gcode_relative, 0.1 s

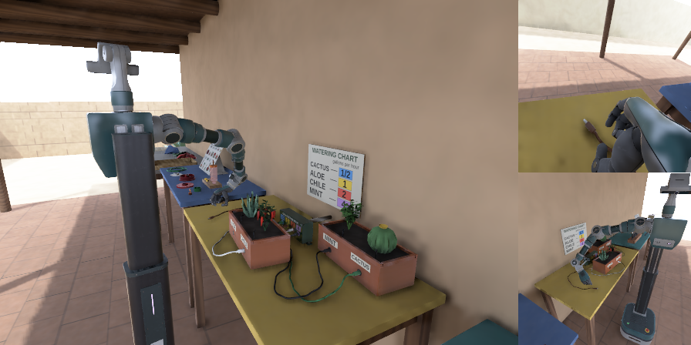R 314 -486 62, -29 29 -91, 70 71 0, 17, tips 17 25 106, 17 69 108, 7 43 74, -10 40 66, -21 39 59. Base. Camera -1113 142 626, 82 -52 -23, -54 -84 -1

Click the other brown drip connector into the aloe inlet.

G91 G1 X2.5 Y1.8 Z-2.0 A0.0 B-0.1 C-2.4 S16.8
